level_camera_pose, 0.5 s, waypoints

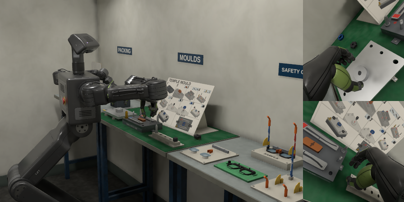R -19 495 1996, 1 100 0, 86 -1 51, 29, tips 15 25 124, 24 69 126, 7 69 125, -10 40 66, -22 39 60. L -217 511 2386, -1 100 0, -97 -1 -24, 64, tips 15 -8 124, 21 -86 125, 4 -87 125, -12 -87 122, -28 -89 109. Base. Camera 600, 0 20 98, 100 1 0
R495624749501600500586499551029t500500500i500500500m500500500r500500500l500500500 L446628847499600500403499476064t500500500i500500500m500500500r500500500l500500500 B500500500

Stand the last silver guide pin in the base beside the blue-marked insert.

R507626732500600500586500551029m500499500r500500499l500501499 L446628846499600500403499476064
